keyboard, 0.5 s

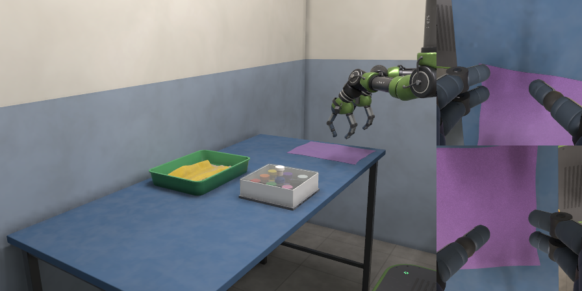R 622 422 1871, 0 100 -1, 77 0 -64, 36, tips 0 -27 145, 12 26 146, -12 26 147. L 496 422 1713, 0 100 -1, -80 0 60, 37, tips 0 28 146, 12 -26 146, -12 -26 147. Base. Camera 555, -1 26 97, 100 3 0

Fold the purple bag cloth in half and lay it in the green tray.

R> d37 f32 w23 e3 L> d38 f31 w23 i1 e1
